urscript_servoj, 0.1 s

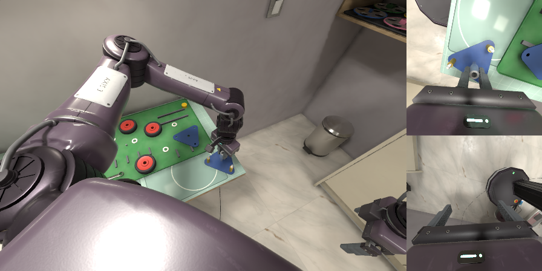R joints 127 68 -136 128 -74 4 69, 365 -291 972, 0 1 -100, -97 25 0, 110. L joints 91 32 -115 99 -65 -3 136, 454 135 864, 0 0 -100, 34 94 0, 21. Torso joints 769. Base. Head 30 54. Camera 119 35 1470, 51 30 -81, 50 -87 0
servoj([2.2250, 1.1871, -2.3683, 2.2305, -1.2849, 0.0759, 1.2102]) # right
rq_move(0) # right
servoj([1.5964, 0.5632, -2.0105, 1.7303, -1.1408, -0.0455, 2.3724]) # left
rq_move(207) # left
set_torso([0.769])
set_base([0.000, 0.000, 0.0000])
set_head([0.5248, 0.9428])

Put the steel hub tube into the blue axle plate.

servoj([1.5716, 0.5548, -2.0178, 1.7117, -1.1221, -0.0626, 2.3621]) # left
rq_move(255) # left
set_base([0.000, 0.000, -0.0001])
set_head([0.5231, 0.9418])
